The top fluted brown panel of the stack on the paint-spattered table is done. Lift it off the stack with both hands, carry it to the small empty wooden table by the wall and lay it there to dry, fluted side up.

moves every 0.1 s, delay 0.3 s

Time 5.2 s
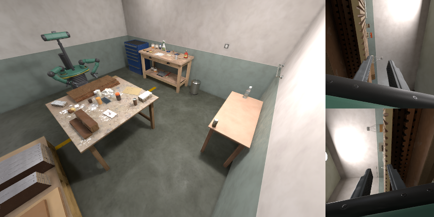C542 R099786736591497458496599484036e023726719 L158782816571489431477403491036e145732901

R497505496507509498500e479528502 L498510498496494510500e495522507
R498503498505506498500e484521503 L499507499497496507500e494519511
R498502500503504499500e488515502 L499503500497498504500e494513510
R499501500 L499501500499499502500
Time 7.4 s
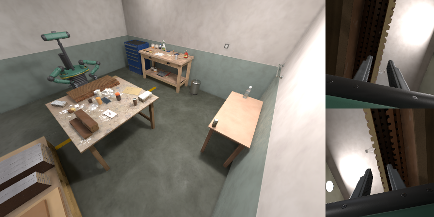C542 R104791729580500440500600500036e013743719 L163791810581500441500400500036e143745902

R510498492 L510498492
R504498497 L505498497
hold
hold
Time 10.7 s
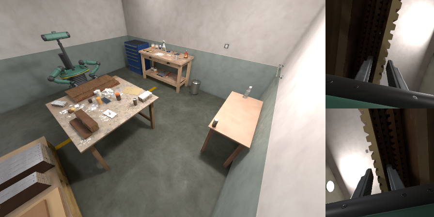C542 R105791729580499441501600500033e012743719 L164791809581500441500400500033e143745903

R514499489 L514499490
R506498495 L506498495
hold
hold
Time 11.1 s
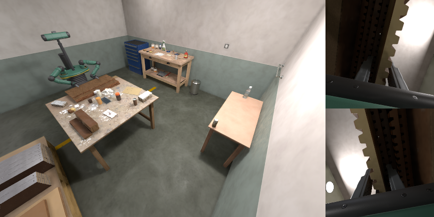C542 R113791722580499441501600500033e016742719 L172791803581500441500400500033e145744899

hold
R499499501500500500467 L500499501500500500467
hold
L499498501
R500497500500500500500
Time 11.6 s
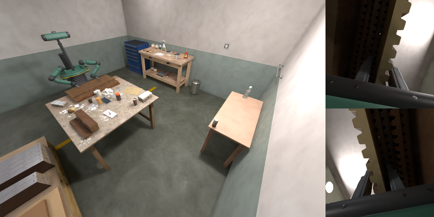C542 R114791722580500441501600500033e016742719 L173791802580500441500400500033e145743899

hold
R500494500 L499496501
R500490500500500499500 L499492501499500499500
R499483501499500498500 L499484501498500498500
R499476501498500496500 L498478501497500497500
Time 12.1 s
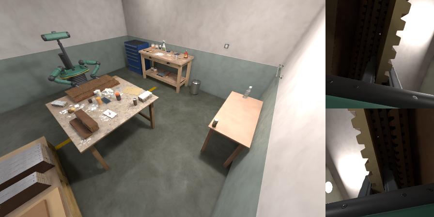C542 R114791722580500441500600500017e016742719 L173791802580500441500400500017e145743899

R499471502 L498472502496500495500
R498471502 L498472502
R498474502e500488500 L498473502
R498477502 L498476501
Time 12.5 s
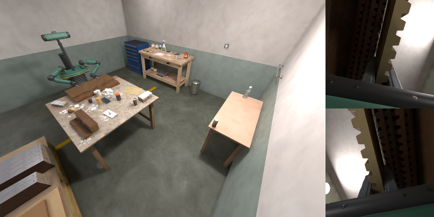C542 R114786721581501441499600500027e014737719 L173786802581501441501400500024e145739901

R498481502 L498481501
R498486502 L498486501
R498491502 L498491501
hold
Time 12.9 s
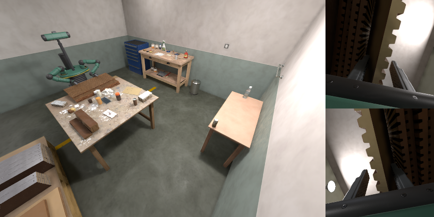C542 R114777721580498441501600499062e013731718 L173777802581498441498400501059e145734902

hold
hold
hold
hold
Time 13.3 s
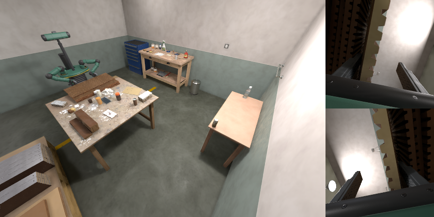C542 R114775722580498441502600499091e013730718 L173775802581498441498400501087e145734902

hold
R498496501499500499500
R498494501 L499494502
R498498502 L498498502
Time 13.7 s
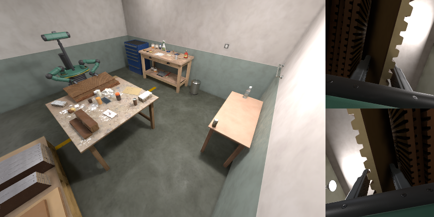C542 R114775722580498441502600499035e013730718 L173775802581498441498400502036e145734902

R497506502 L498506502
R498510501499500497500 L499510501498500498500
R498515501499500498500 L499514501499500498500
R498516501 L498516502
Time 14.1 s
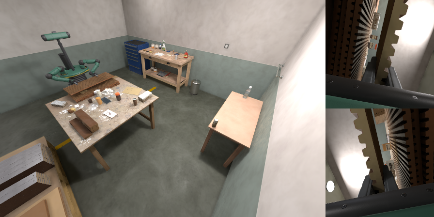C542 R114777722580500441500600499017e013731718 L173777802581500441500400500017e145734902

R498515501499500497500 L498515502498500497500
R497513501499500497500 L498513502498500498500
R497510501 L498511502e501511492
R498505501 L498505502498500497500e501508493
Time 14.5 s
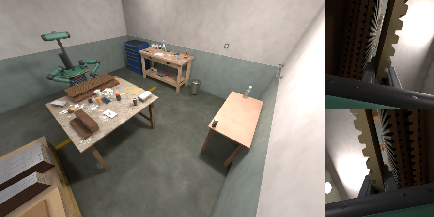C542 R114785722581502441498600500017e014737719 L173785802580502441501400499017e145740901

R498502501499500498500 L498503502
hold
hold
hold
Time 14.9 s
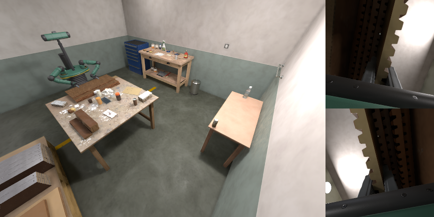C542 R114791722581501441499600500018e015741719 L173790802580501440500400500017e145743899

hold
R498494501500500499500 L499495501
R498490501499500498500 L499491501499500499500
R498484501 L499485502498500498500
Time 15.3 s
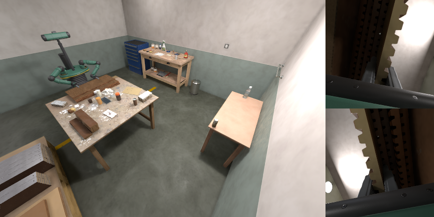C542 R114791722581500441500600500017e016741719 L173791802580500441500400500017e145743899

R498476501498500496500 L499478502497500496500
R498471501497500494500e501489499 L498472502
R497471501e501491500 L498470502496500494500
R498472501497500495500 L499472502
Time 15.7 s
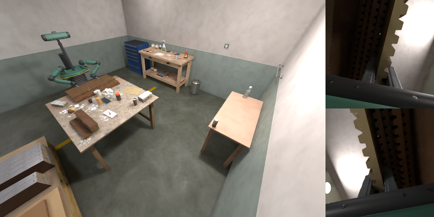C542 R114788722580503441497600501017e014737719 L173789802580503441503400499017e145739900

R498474501 L499474501
R498478501 L499478501
R498483501 L499483501
R498489501 L499489502
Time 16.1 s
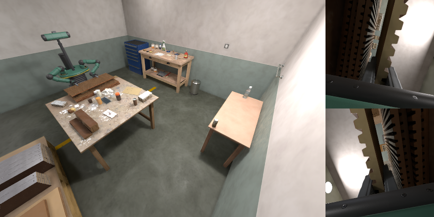C542 R114779722580501441499600500017e013731718 L173779802580501441501400499017e145733902

hold
hold
hold
B500502500
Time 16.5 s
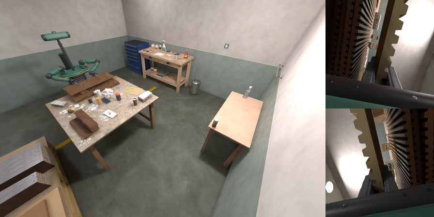C542 R114775722580501441499600500017e013729718 L173775802580501440501400500017e145732903

R498493501 B501507500
B501512500
B501517500
L501495505 B502522500
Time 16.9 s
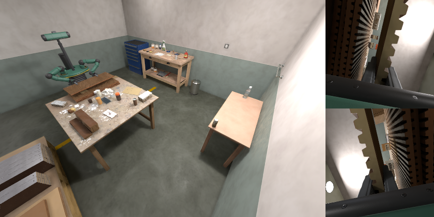C542 R114775722581501441499600500017e013729719 L173775803580501440500400500017e145732904

B503526500
B503530500
B503534500
B503539500
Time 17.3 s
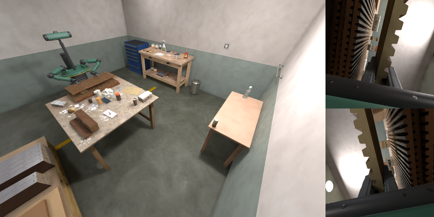C542 R121775729581500441499600500017e020729726 L180775810580500440501400500017e151732911

B503543500
B504547500
B505551500
B505554500
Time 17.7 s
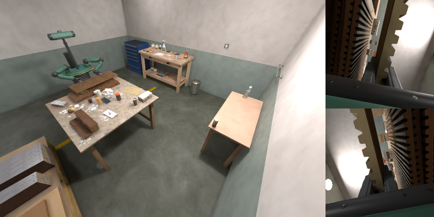C542 R132775742581500441499600500017e031729739 L191775822580501440501400500017e162732923

B505557500
B505560500
B505563500
B506565500
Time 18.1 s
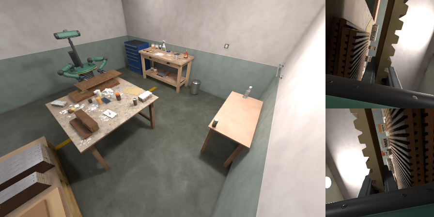C542 R148775760581501441499600500017e046729757 L207775840580501440501400500017e178732941

B506567500
R499494502 B506569499
B506571499
B506573500
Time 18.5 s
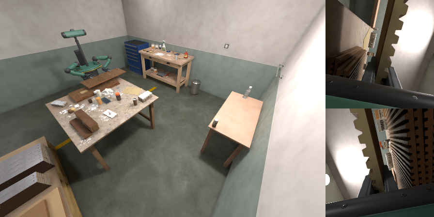C542 R166775781581500441499600500017e065729778 L225775862580500440501400500017e197732963

B506573500
B507573500
B507574500
B506574500
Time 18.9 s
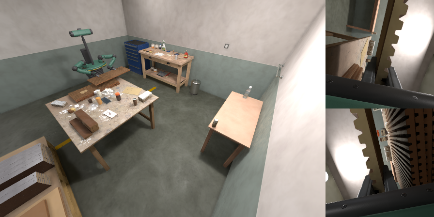C542 R187775805580500441499600500017e086729802 L246775886580501440501400500017e218732986

B506574500
B506573500
B506572500
B506570500
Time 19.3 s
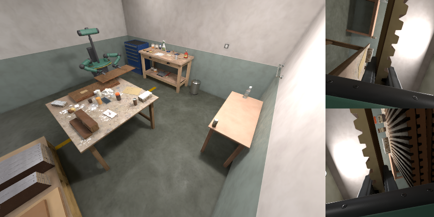C542 R209775830580501441499600500017e107729827 L268776910580501440501400500017e240732999

B506569500
B506567500
B506565500
B506563500
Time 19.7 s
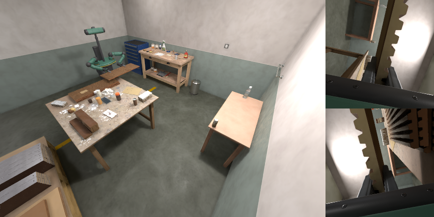C542 R230775854580501441499600500017e128729850 L289776934580501440501400500017e260732999

B505560500
B505556500
B505553500
B504550500
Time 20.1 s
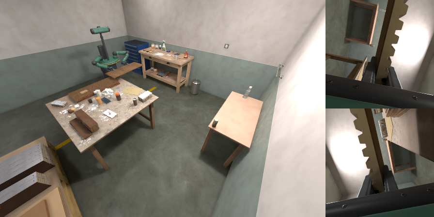C542 R248775875580501441499600500017e147729871 L308776955580501440501400500017e279732999

B504547500
B504543500
B503538500
B503534500
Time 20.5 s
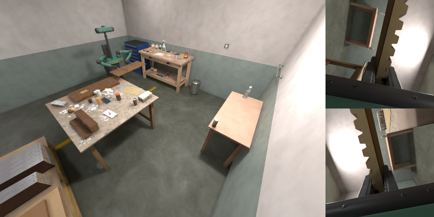C542 R263775891580501441499600500017e161729888 L322776972580501440501400500017e294732999

B503530500
B502525500
B501520500
B501516500
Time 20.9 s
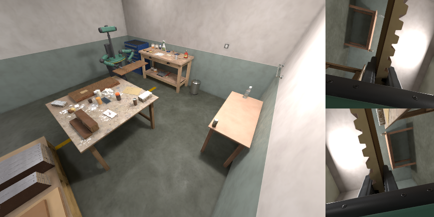C542 R273775903580500441499600500017e171729900 L333776984580501440501400500017e304732999

B501511500
B501506500
B502503500
B506504500
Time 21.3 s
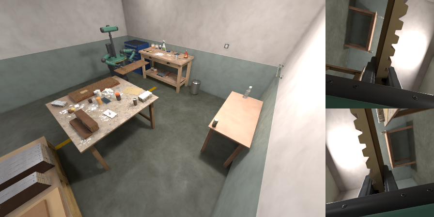C542 R278775909580500441499600500017e176729905 L337776989580500440501400500017e309732999

B514509500
B522515500
B530520500
B537524500
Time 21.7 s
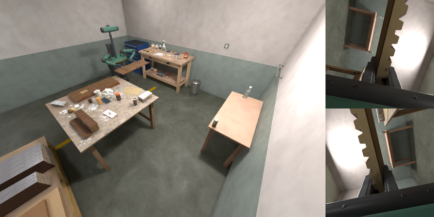C542 R280775908580500441500600500017e180729905 L339775989580500440500400500017e313732999

B543528500
B548531499
B552534499
B555536500
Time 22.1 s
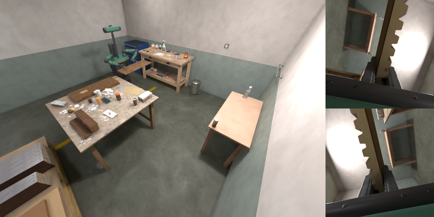C542 R300775907580500441499600500017e199729904 L359775988580500440501400500017e331732999

B556537500
B556537500
B556536500
B554535500
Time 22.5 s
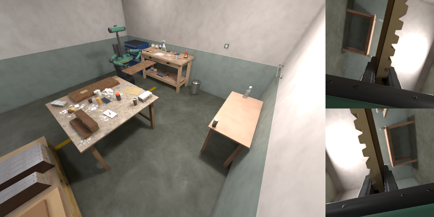C542 R328775906580501440499600500017e227729903 L388775986580501440501400500017e360732999

B550533500
B545530500
B540526500
B534522500
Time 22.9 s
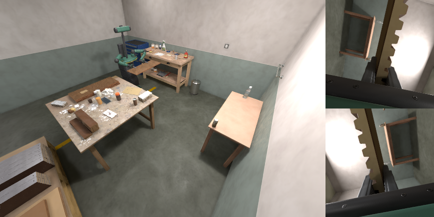C542 R357775904580501440499600500017e255729901 L416776985580501440501400500017e388732999

B527518500
B519513500
B511507500
hold
